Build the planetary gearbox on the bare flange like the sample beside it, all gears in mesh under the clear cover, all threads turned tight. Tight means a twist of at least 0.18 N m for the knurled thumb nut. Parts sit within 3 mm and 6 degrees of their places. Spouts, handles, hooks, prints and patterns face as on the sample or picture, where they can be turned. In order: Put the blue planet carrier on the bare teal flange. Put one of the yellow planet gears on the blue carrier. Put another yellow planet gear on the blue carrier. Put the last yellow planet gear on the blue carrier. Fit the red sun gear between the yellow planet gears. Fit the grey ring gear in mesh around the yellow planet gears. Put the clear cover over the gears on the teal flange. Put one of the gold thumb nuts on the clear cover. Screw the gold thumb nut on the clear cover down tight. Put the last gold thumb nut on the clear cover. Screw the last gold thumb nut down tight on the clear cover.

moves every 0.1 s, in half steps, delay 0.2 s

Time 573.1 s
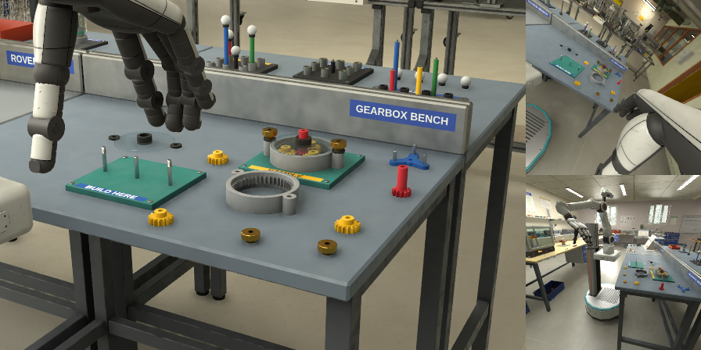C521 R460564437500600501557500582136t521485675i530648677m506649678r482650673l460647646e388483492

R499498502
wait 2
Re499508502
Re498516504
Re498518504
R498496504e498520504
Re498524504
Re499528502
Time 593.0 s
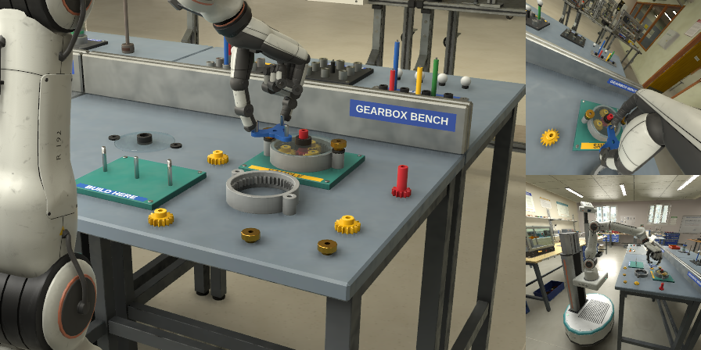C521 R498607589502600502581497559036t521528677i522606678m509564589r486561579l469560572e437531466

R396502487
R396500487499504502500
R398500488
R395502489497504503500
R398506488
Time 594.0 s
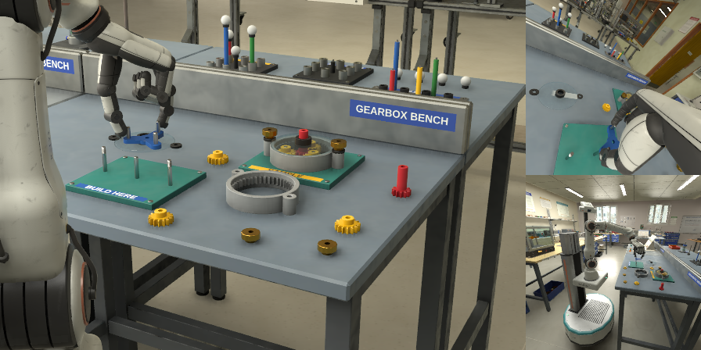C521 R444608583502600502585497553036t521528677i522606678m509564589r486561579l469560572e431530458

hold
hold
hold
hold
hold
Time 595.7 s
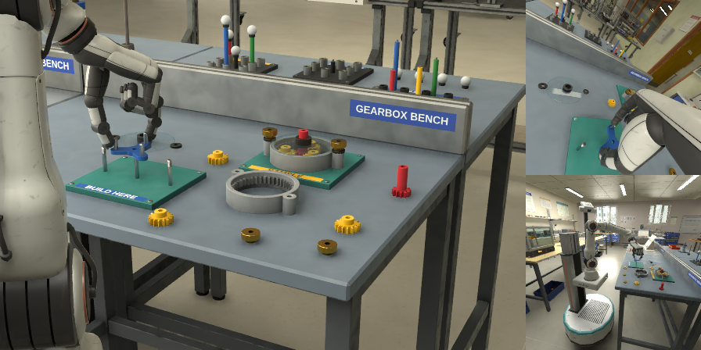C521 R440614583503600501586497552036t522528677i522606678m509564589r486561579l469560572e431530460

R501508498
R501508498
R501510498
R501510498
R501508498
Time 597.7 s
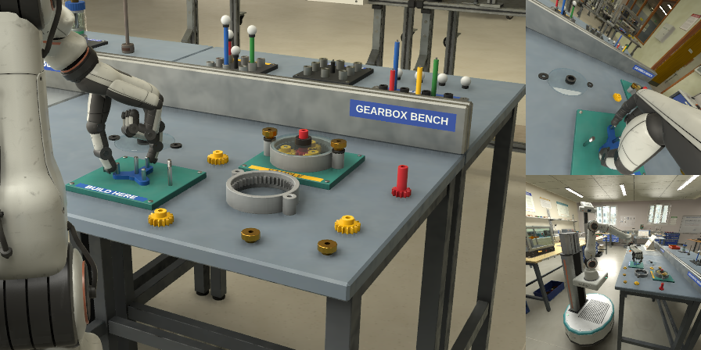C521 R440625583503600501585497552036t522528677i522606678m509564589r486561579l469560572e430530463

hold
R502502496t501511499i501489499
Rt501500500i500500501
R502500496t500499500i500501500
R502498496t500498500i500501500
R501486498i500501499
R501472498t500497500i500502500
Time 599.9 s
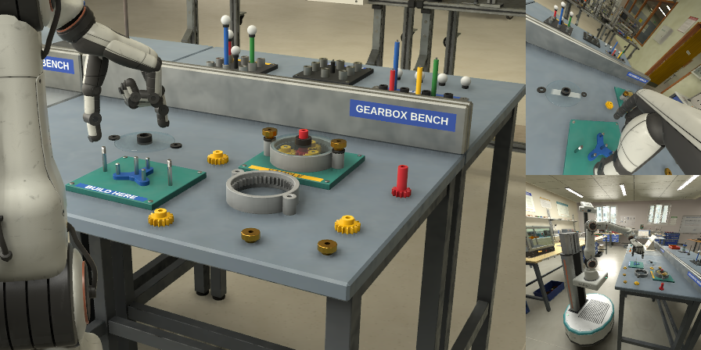C521 R440608583503600501586497552078t521499678i521635679m509562605r486557593l469556584e431530459

Ri500504499
hold
R503498499t500504501i500496501
R513498506500496500500t500509501i500490501
R523498513500494500500t500514501i500487501
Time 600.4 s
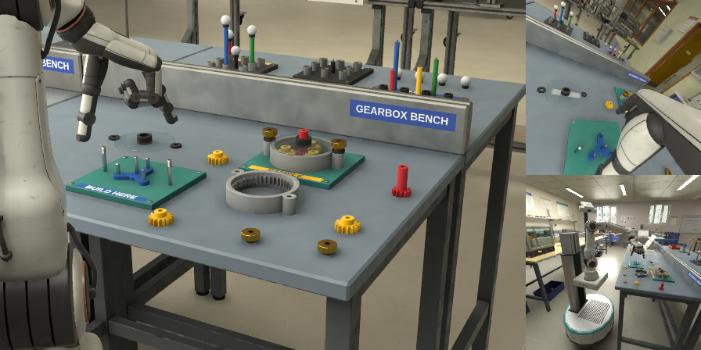C521 R440608583503600501586497552097t521486676i522647677m509562605r486557594l470555584e431530459

R532498517500492500500t500513500i500487500
R536500521500490500500t500511500i500487500
R541500526503488499500t500512500i500487500
R545500527503486499500t500513500i500487500
R552498531503484499500t500512500i500487497
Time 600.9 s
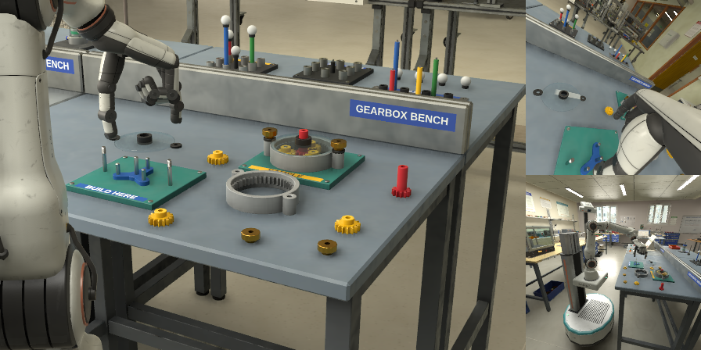C521 R447609588503600500581498558069t522504677i522626678m509562605r486557594l470555584e431530461

R558500536503484499500t500510500i500487490
R560502537503484499500t500509495i501488482
R558504536503482499500t500509488i502489482
R558506536503482499500t501509484i502490490
R557510535505484498500t500504490i502490496
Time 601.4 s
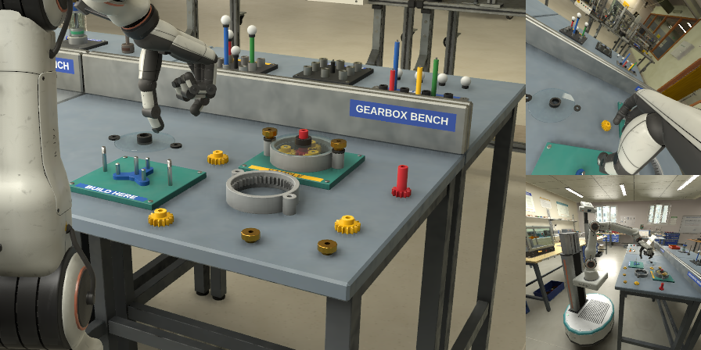C521 R462610597503600501571498570039t522522674i523603663m509562605r486557594l470555584e433531466

R547516528505486498500t501505489i501494499
R536522521503488499500t501509493i500495500
R528524515503488499500t502511494i500496500
R522522510503490499500t501510498
R513522506503492499500t501506500m500500501
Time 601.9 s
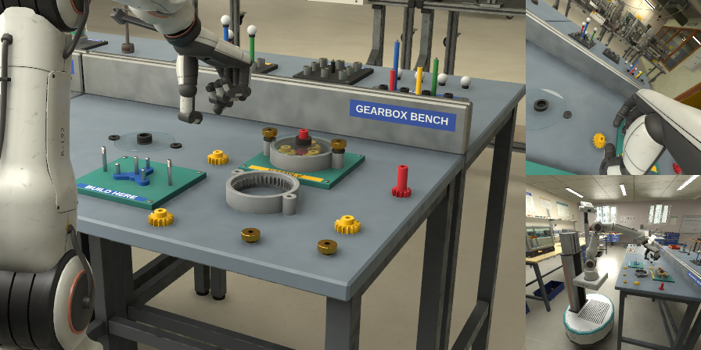C521 R475615606503600502560497580021t523534655i524592657m509562605r486557594l470555584e436532474

R505520503503494499500t500502500
R503512499t500501500
Rt500498500
Rt501502499i501496499m500500498r500500499l500500499
Rt500502500i500499500m500501500r500499500l500500501
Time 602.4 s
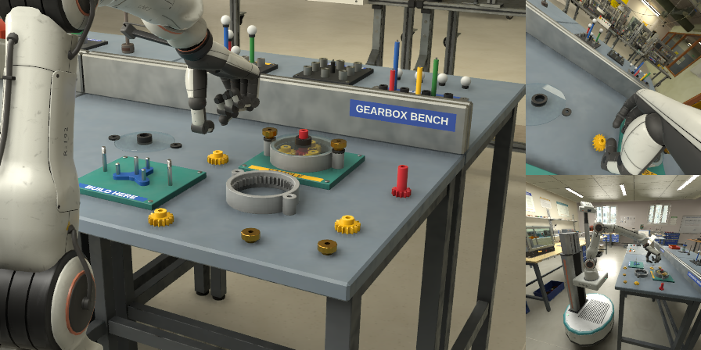C521 R477620608503600503556496583013t524542654i525590656m509561605r486557594l470555584e438533476

Rt500504499i500497499m500500499r500500499l500500499
Rt500501501i500502501m500500501r500500501l500500501
R499498497i500501500m500500501
hold
R499498497
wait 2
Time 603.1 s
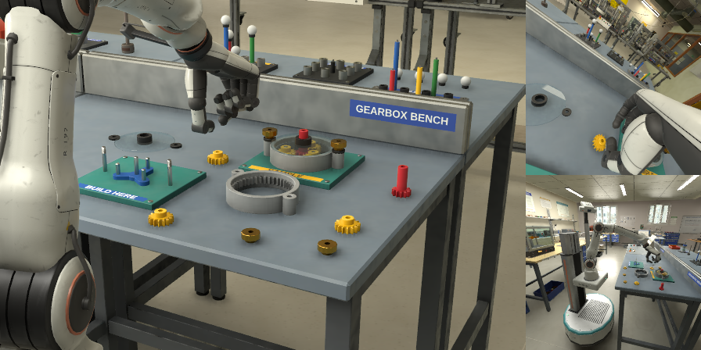C521 R477620608503600503556496583010t524544655i525589656m509562605r486557594l469555585e438533476

R502514496
R502534496
R502548496500498500500
R501550498
R501540498
R501528498502500501500
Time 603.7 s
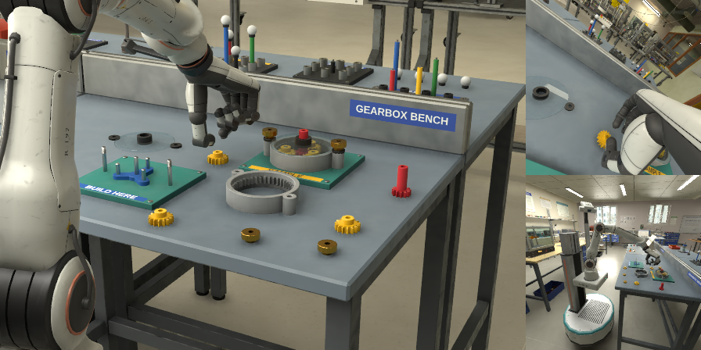C521 R477628607503600503555496583010t524544655i525589656m509562605r486557594l469555585e438533478

R502512496
R500504496
hold
hold
Rt500503500i500498501
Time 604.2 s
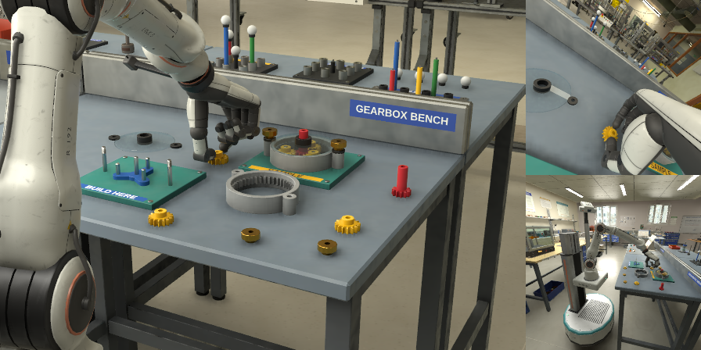C521 R477633607502600504555496583010t524544655i525589656m509562605r486557594l469555585e439534479

Rt500505500i500496501
Ri500495500
Rt500503500i501494500
Rt500503500i501494500
R501498498t500500498i500497498r500500499l501500499
R501500498t501507496i501492495m500500497r500500496l501501497
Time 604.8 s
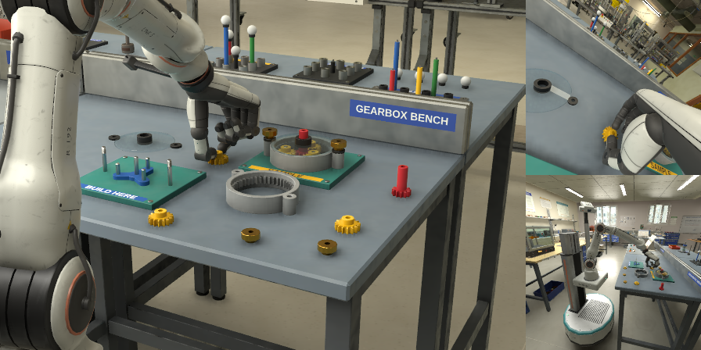C521 R477633607503600504555495583003t525549655i526584657m509562605r486557594l469555585e439534479

R501502498t502514492i503487491m500499495l501501496
R501502498t502516492i503486492r500500496l501501496
R501504498t502517492i503484492m500500495r500500496l501501496
Rm500500495r500500496
Rr500501496l500501497
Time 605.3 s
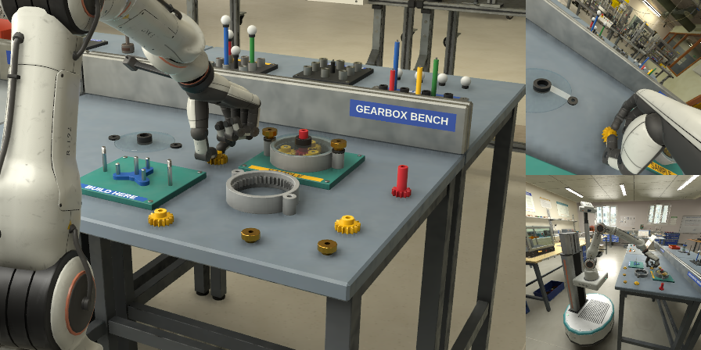C521 R477634607503600504555495583001t525549654i527583656m509561601r486557590l470556581e439534480

Rm500500496r500501496l500500497
Rm500500496r500501496l500501497
hold
Rm500501496r499501497l500501497
hold
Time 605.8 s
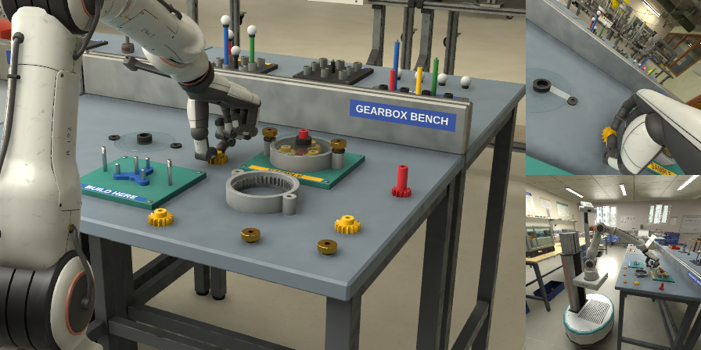C521 R477634607503600504555495583001t525549654i527582656m509561594r486558584l470558576e439534480

Rm500502498r499502498l500501498
hold
R500500496
R500490496m500501499r500502499
R499474497
R499452497
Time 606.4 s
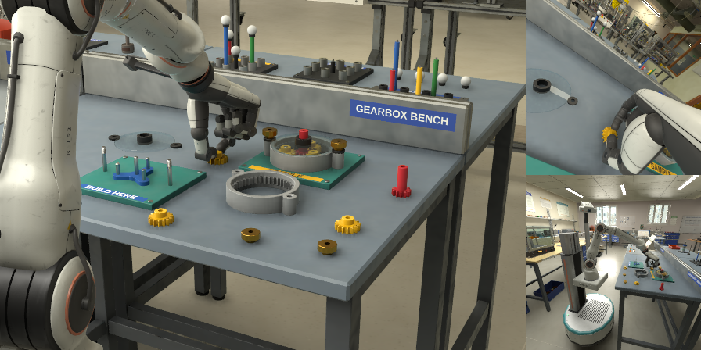C521 R477633607503600504555495583002t525549654i527582656m509563590r486560580l469559573e439534479

R493440492500502500500
R472434479499504502500
R451438464499504502500
R436454453500504500500
R422472444498504499500
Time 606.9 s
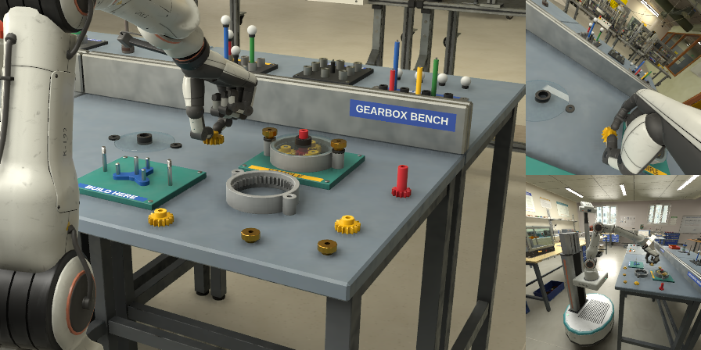C521 R474621606502600504556496583003t525549654i527582656m509564589r486561580l469559572e437532474

R419488441497504501500
R418496440497506501500
R421502442497506501500
R420506444
R429510448497502503500
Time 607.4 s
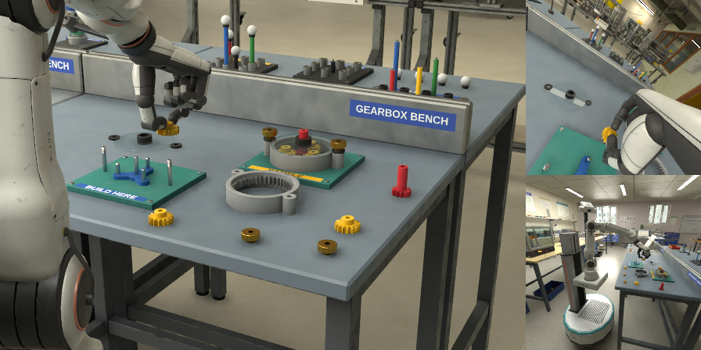C521 R452614590503600504561495579003t525549654i527582656m509564589r486561580l469559572e432530454

R440516457497504503500
R461520471
R477522483
R491514491499500502500
hold
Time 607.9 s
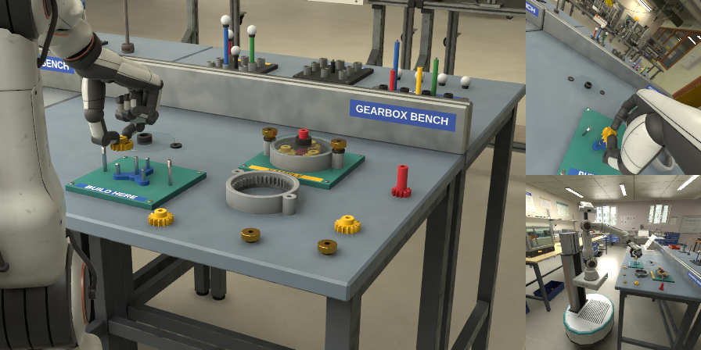C521 R437617579503600504563495578003t525549654i527582656m509564589r486561580l469559572e433530448

R501500498
hold
hold
hold
hold
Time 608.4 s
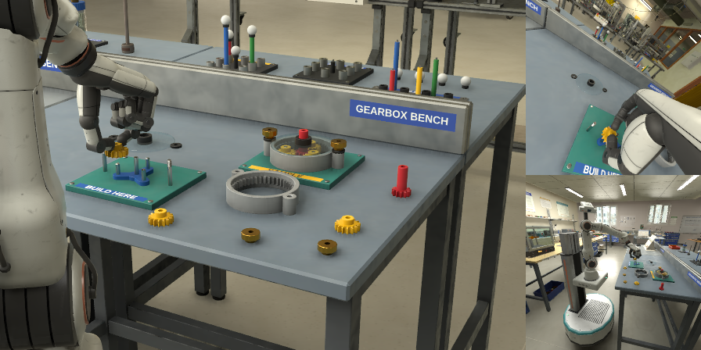C521 R435619578503600503563496578003t525549654i527582656m509564589r486561580l469559572e433530448

R503500499
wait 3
R501500498
R501504498
R501506498
R502508496503502499500
R502508496
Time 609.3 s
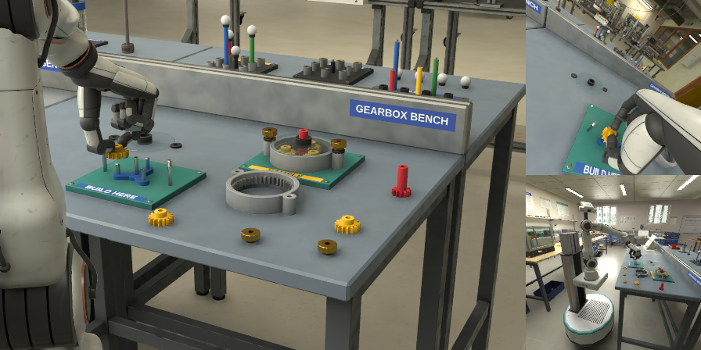C521 R436620578503600503563496578003t525549654i527582656m509564589r486561580l469559572e433530448

R501506498t503517492
R500508500
R501508498
R501508498
R501508498
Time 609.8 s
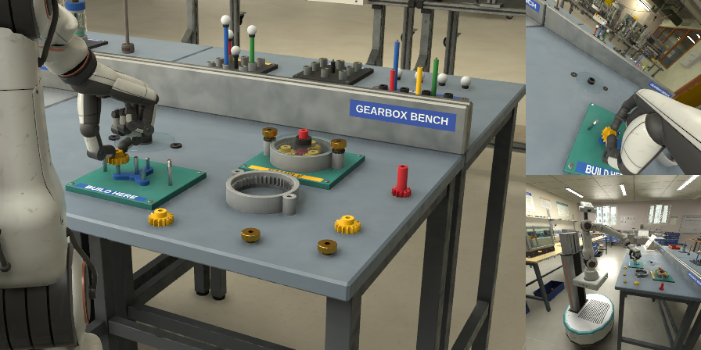C521 R436623578503600504564495577003t526549654i527582657m509564589r486561580l469559572e433530449

R501510498
R501508498
R501508498
R501508498
R501508498
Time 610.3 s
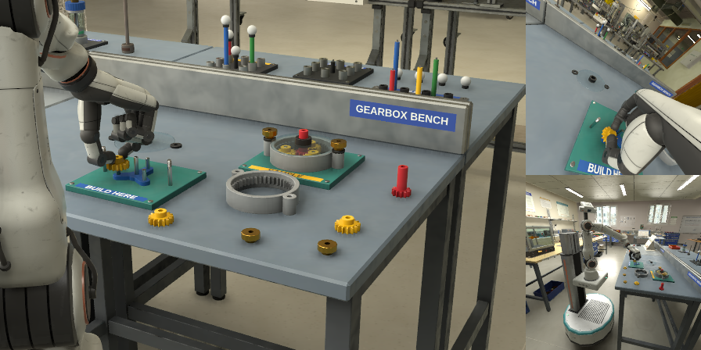C521 R436625578503600504564495577003t526549654i527582657m509564589r486561580l469559572e433530449

R501508498
R501510498
R501510498
R501506498502500501500
hold
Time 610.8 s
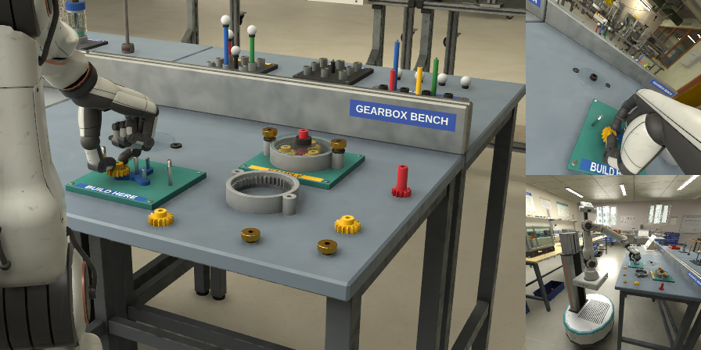C521 R435628578503600504563495577003t526549654i527582657m509564589r486561580l469559572e433530450

hold
Rt502513494i501488493
R501500498t500504498i500496498
Rt500499500i501500500
R501498498i501501500
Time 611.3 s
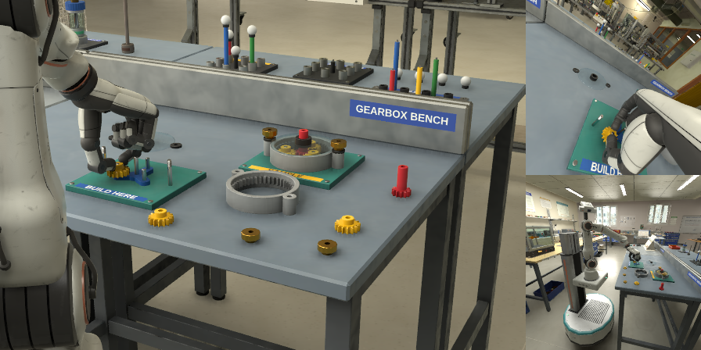C521 R435628578503600505563494577003t525549654i526582656m509564589r486561580l469559572e433530450

Rt500498500i500502500
Rt500497500i500503500
Rt500495500i499506500m500499503r500499502l500499502
Rm500499508r500500505l500500504
Rt499498500i499503500m500497511r500497508l500499505
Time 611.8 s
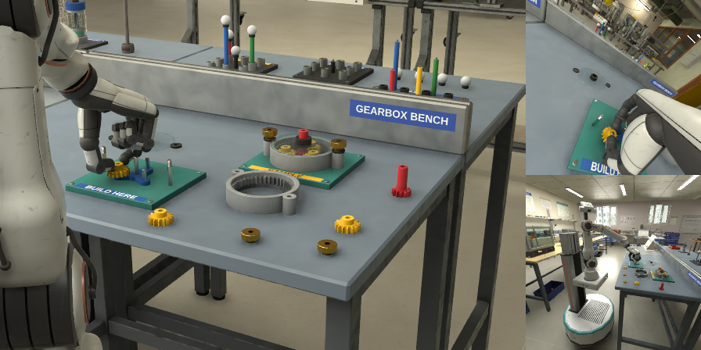C521 R435628578503600505563494577007t525546654i526586657m509564589r486561580l469559573e433530450

R503494499m500499510r500498505l502496506
R501478498i499500500m500500508r500499503l501497507
R502462496500502500500r500498505
R509456484500512500500
R515458472500522500500m500500501r500499504l501500502
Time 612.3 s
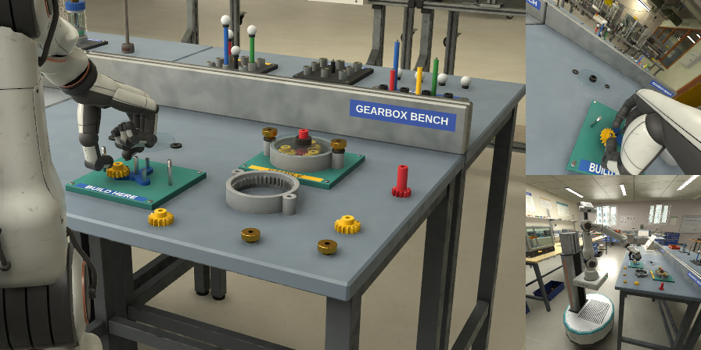C521 R435625578503600505564494577011t525543654i525590657m509562603r486559588l470555582e433530449

R521468459500530500500r500500503
R527482451498534499500
R531492448497534501500
R531496448497534501500
R531498446498536499500
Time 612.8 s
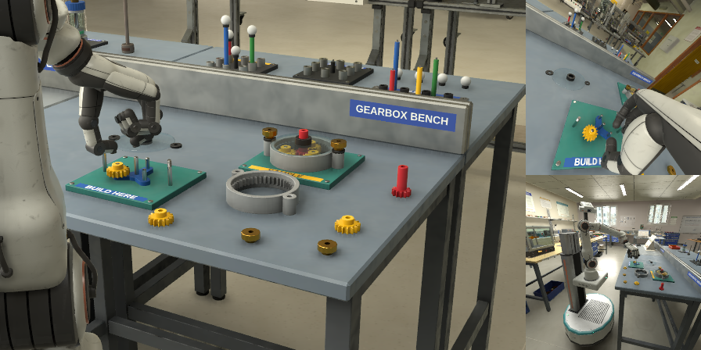C521 R441617568504600505581494559011t525543654i525590657m509562605r486557594l470556584e434530443

R530500444498536499500
R531500446496534500500
R531500446496534500500
R531502446496536498500
R531504446498536499500
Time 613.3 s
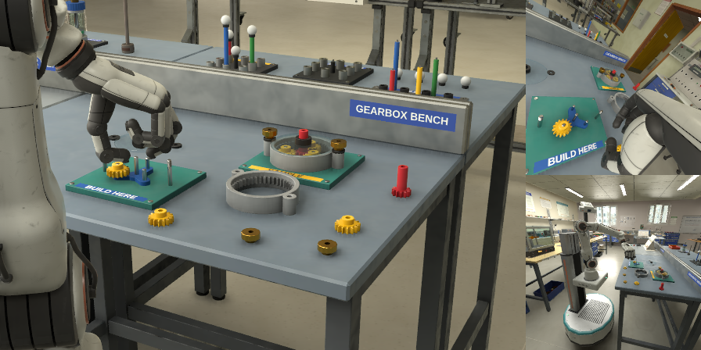C521 R449616554504600503595495530011t525543654i525590657m509562605r486557594l470556584e435531438

R531506446497534501500
R530510450496532500500
R523514460496528498500
R516514474498520499500
R509508486498510499500
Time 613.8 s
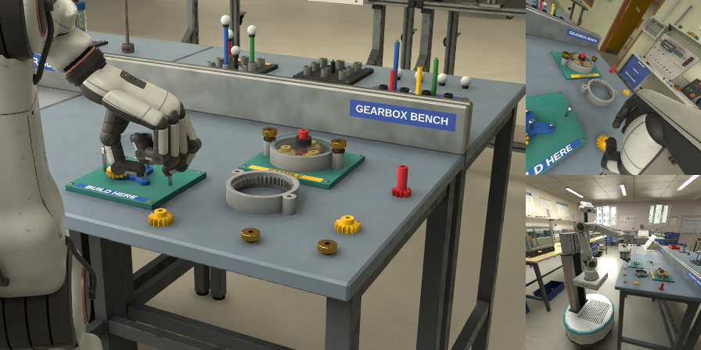C521 R456618540504600501600496499011t525543654i525590657m509562605r486557594l470556584e435531434

R504502495498504499500
R501500498
hold
R501504498
R503520499
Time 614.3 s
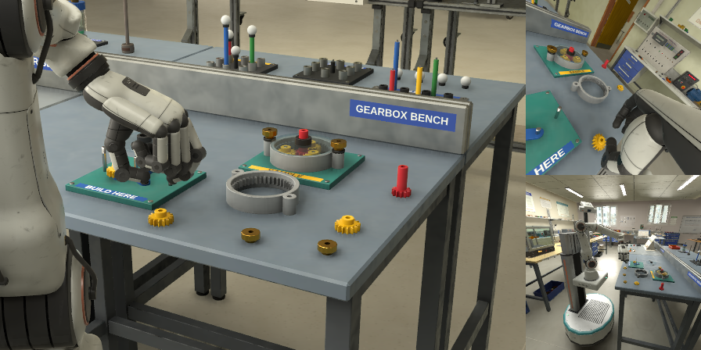C521 R458619537505600500600495492011t525543654i525590657m509562605r486557594l470556584e435531435

R504536502
R504548502
R503552499
R501542498500500500500
R501528498
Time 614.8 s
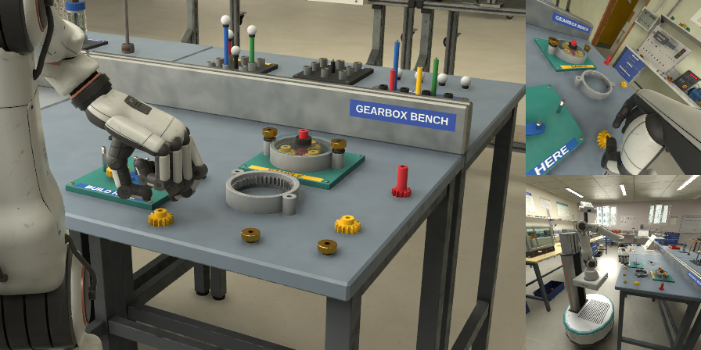C521 R458628538505600499600495492011t525543654i525590657m509562605r486557594l470556584e434531438

R501512498
hold
Rt500500501
hold
Rt500503501i500497500
Rt500504500i501495500
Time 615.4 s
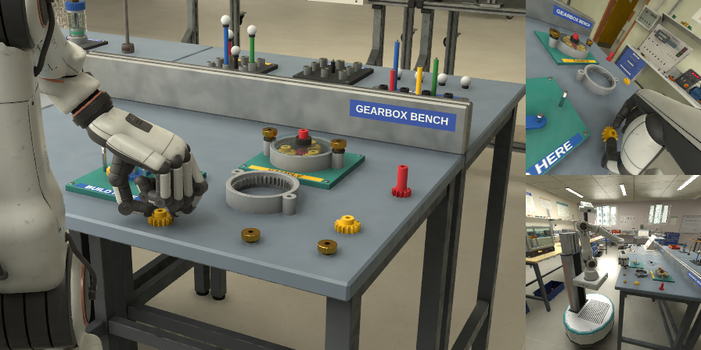C521 R458633537505600499600495492011t524544654i525590657m509562605r486557594l470556584e434530440

R500502500t500504500
Rt500503500i500500499
Rt500498500i500499500
R501504498t500501499i500496498m500500499r500501498l500500499
Rm500500497r500501497l500500497
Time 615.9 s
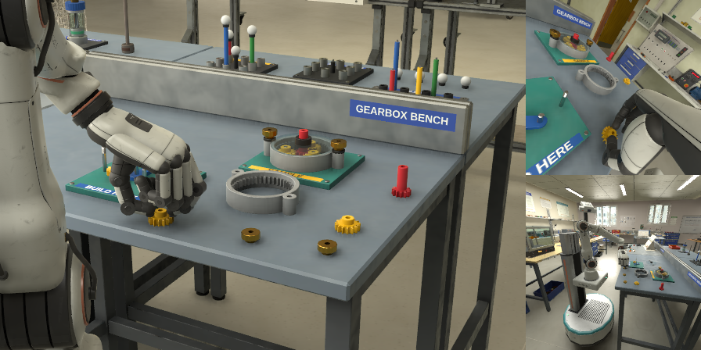C521 R458633538505600499600495492005t524548654i525587656m509562605r486557594l470556584e434530440

R501502498t501503499i501495499m500500496r500500496
Rt501504499i501495499m500500496r500500496l500501497
Rm500500497r500501497l500501497
R501502498t500505499i500495499m500500497r499501497
Rt500506498i500494498l501500498
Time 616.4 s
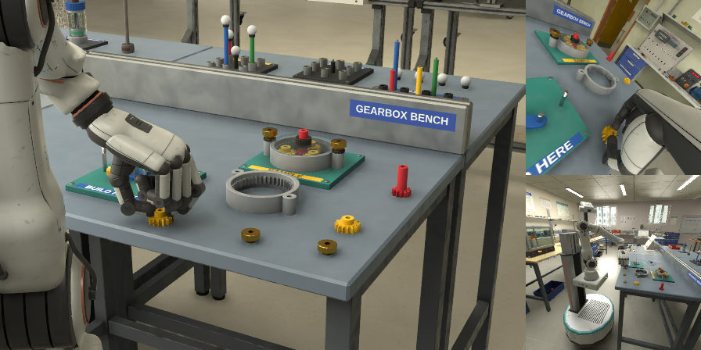C521 R458633537505600499600495492003t525548653i526583655m509562600r486557589l469556581e434530440

Rt500507498i501494498m500500498r500501498
Rt501508497i501493497
hold
R503500499t501509497i501492497m500501498r500500498l500501499
R503490499
R500476500t501510496i502491496r499501498l500501498
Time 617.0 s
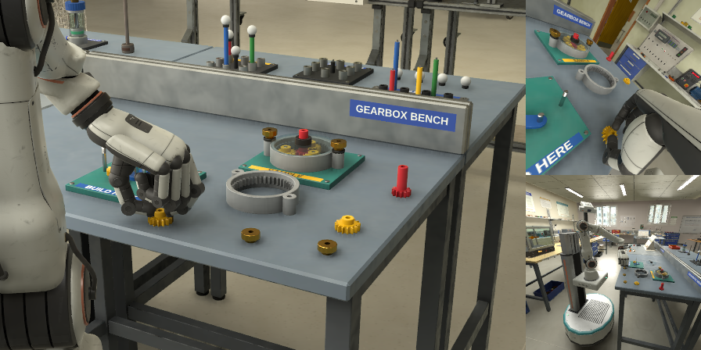C521 R458633537505600499600495492002t524549653i526582655m509562597r486559586l470556578e434530440

R499456502t501511496i502489495m500500499
R498444510500502500500
R493442534499506502500t502512495i502488494m500500498r500500499l501500499
R487450558497510501500t502513494r500501498
R482466578498512499500t502514494i503487494m500500498l501500499
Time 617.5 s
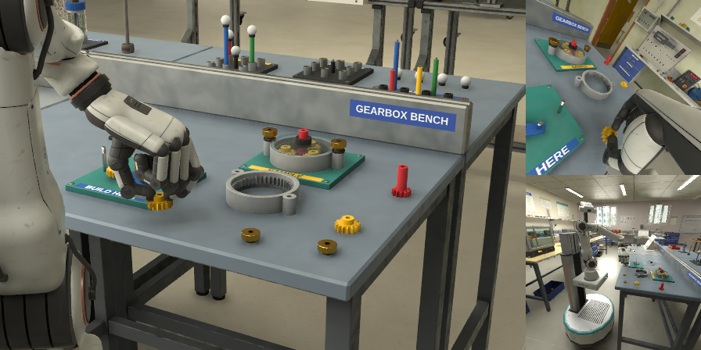C521 R458625538505600500600495492002t524549654i526582656m509563595r486559584l469558576e434531438

R477482588500510500500
R475492592500510500500t502515494i503486493m500500499r500500499l500501499
R477498593502510501500
R479502589502510501500t502516492i501484491m500501498r500501498l500501499
R479504585502510501500
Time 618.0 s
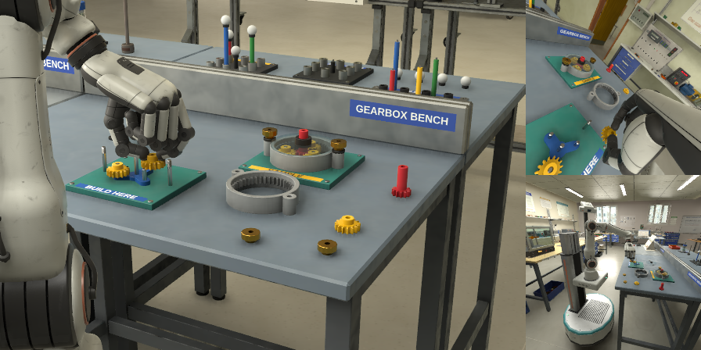C521 R453616559505600497598495482002t525550654i527582657m509563592r486560582l469558575e431530462

R481506575502508501500
R486508560502506501500t503518491i504483490m500500499r500501499l501500499
R492510542504504502500
R495512526504502502500
R498506510
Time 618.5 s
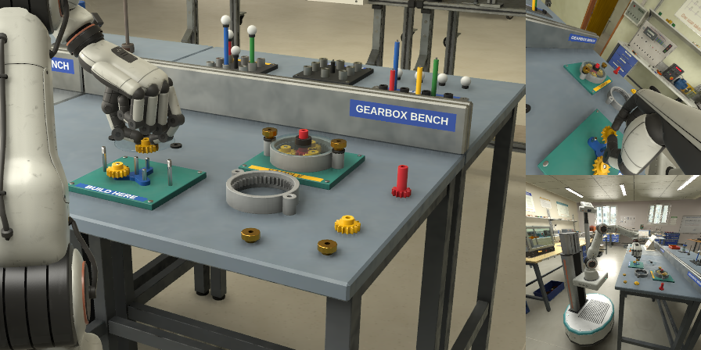C521 R447619582505600497596494473002t525550654i527582657m509564590r486561581l469559573e426537488

hold
R501498498
hold
hold
R502500496500500504500
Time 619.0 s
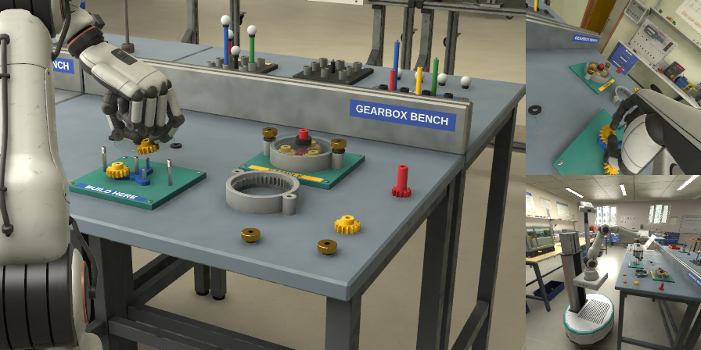C521 R446620585504600498596495472001t524550654i529582657m509564590r486561580l469559573e426538489

R502502496499500511500
R503502495499500513500
R503500495499500511500
R502500496499500511500
R502502496499500511500
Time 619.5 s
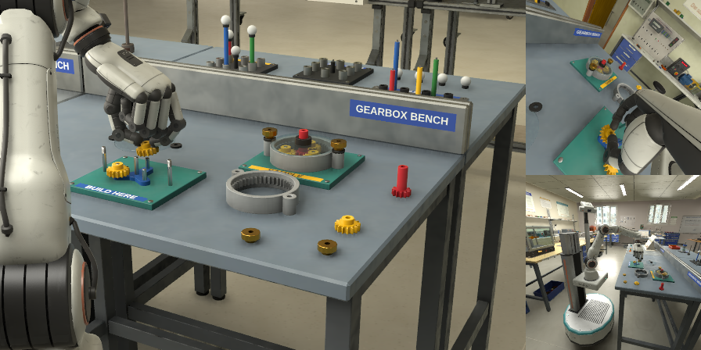C521 R446621585497600497596502472001t524550654i529582657m509564590r486561580l469559573e427538489

R502502496499500511500
R502502496499500511500t505517491m500500499r499500499l500500499
R502504496
R502506496
R501508498
